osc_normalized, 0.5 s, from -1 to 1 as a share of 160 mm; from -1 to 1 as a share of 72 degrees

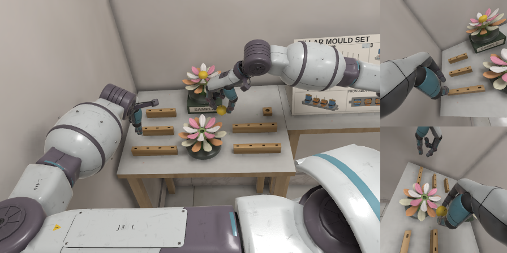R 681 176 160, 0 0 -100, 66 76 0, 19, tips 21 29 153, 23 82 155, 9 56 78. L 683 480 170, 0 0 -100, -100 0 0, 5, tips 21 -40 153, 24 -76 155, 8 -55 93. Base. Camera -100 410 928, 68 -10 -72, -25 -96 -11

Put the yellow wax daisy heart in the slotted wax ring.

[-0.128, 0.470, -0.114, 0.000, 0.000, 0.000, 0.93, 0.000, 0.000, 0.000, 0.000, 0.000, 0.000, 0.000, 0.000, 0.000, 0.000, 0.000, 0.000, 0.000, 0.000, 0.000, 0.92, 0.000, 0.000, 0.000, 0.000, 0.000, 0.000, 0.000, 0.000, 0.000, 0.000, 0.000, 0.000]
